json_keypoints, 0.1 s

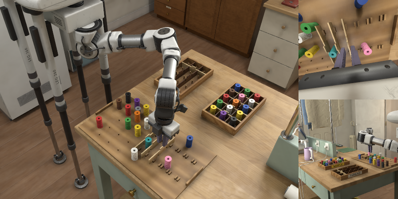R 785 -105 984, -1 -1 -100, 100 0 -1, 16. Base. Camera 1236 -663 1874, -50 53 -69, 73 69 1
{"arm": {"points": [785.4, -104.0, 1104.3, 766.7, -105.1, 984.5, 802.6, -104.9, 984.2]}, "base": [0.0, 0.0, 0.000]}

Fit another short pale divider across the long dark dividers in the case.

{"arm": {"points": [785.4, -103.1, 1100.9, 766.7, -104.2, 981.0, 802.7, -104.0, 980.7]}}
